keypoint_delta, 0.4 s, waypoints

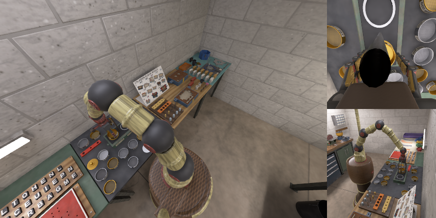R -434 855 412, 1 100 -1, 76 -1 -65, 79. Base. Camera 960, 0 79 62, 100 -1 0

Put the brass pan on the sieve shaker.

R500513501487499510511500489 B500500500
